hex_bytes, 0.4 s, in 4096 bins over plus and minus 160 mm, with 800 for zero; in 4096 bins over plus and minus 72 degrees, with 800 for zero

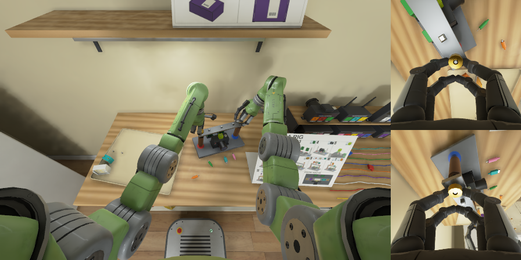R 245 587 525, -40 92 3, -8 -1 -100, 19, tips 18 -18 146, 18 17 146, -18 4 141, -18 -5 141. L 12 596 457, 3 100 0, -24 1 -97, 20, tips 19 17 146, 18 -19 146, -18 -6 142, -18 5 142. Base. Head 0 52. Camera 1612, 0 79 61, 100 0 0

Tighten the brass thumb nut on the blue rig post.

82677382F93498FC56F7B8067F780080081281F8008218358007DF82B8427568077DC815D59F5D7F77DD7E780084A7D98008387E08007C87E1802801801800800
